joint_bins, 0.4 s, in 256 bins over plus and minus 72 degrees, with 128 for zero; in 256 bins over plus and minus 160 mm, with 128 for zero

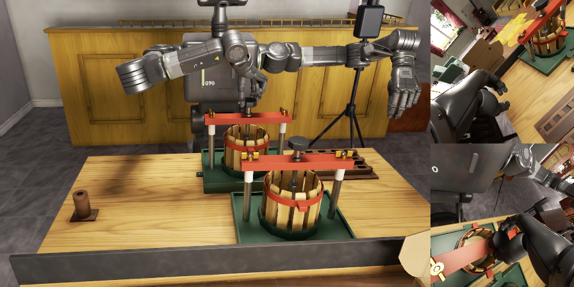R joints 96 13 -73 100 122 -80 -42, 290 79 280, 0 -1 -100, -68 74 -1, 46, tips 14 16 125, 25 76 126, 6 77 125, -9 40 60, -21 39 55. L joints 60 91 -36 95 99 -74 -10, 419 505 281, 0 0 -100, -96 26 -1, 19, tips 15 -29 125, 24 -64 126, 7 -64 126, -10 -40 66, -21 -39 60. Torso joints 288. Base. Camera 1340 -110 674, -88 7 -46, 7 100 0

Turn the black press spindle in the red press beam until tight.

144 141 115 156 94 158 215 82 128 128 128 128 129 127 128 128 128 127 128 127 128 127 127 128 128 128 128 128 128 128 52 128 128 128 128 128 128 128 128 128 128 128 128 128 128 128 128 128 128 128
